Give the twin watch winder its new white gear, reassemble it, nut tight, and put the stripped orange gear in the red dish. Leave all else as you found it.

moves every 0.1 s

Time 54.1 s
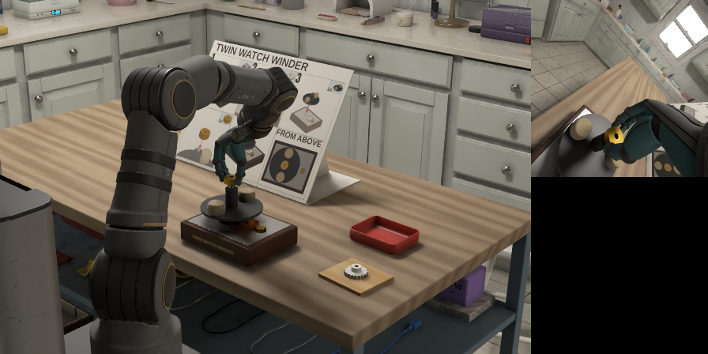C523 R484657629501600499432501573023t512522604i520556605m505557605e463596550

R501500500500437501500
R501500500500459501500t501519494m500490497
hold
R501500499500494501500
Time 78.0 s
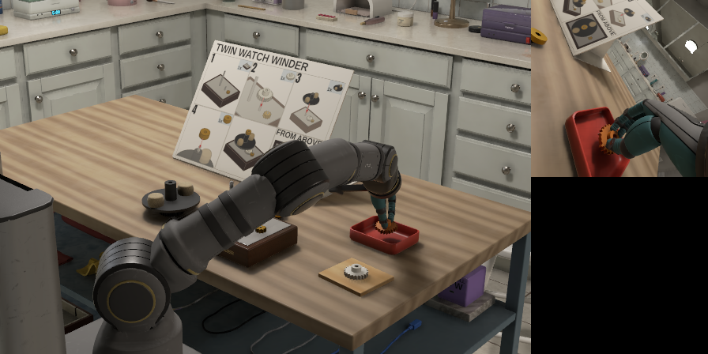C523 R557678627513598514530483594010t513528605i519551605m505551605e508618529

R502518501491500509500
R501510501495500505500
hold
R500501500
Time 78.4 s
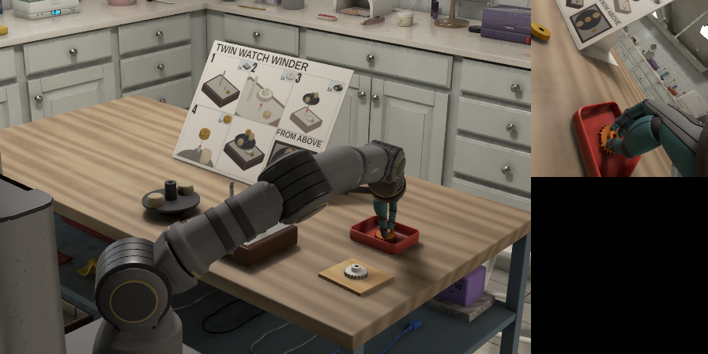C523 R558683627505600505531494595011t512528605i519551605m505551605e510623533

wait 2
Rt501507498i500496499m500497499
Rt500501500i500499500m500499500
Rt500499500i500501500m500501500
Rt500499500i499502500m500502500
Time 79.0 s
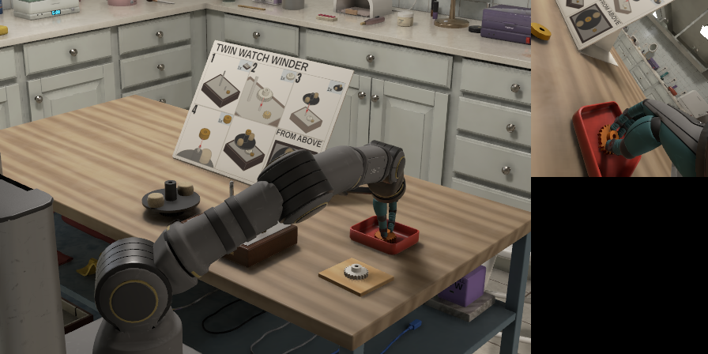C523 R558683627505600505531494595014t512526605i520552606m505552605e510623533

R500499500t500498500i500503500m500503500
Rt500498500i500503500m500503500
Rt500495500i500504500m500504500
hold
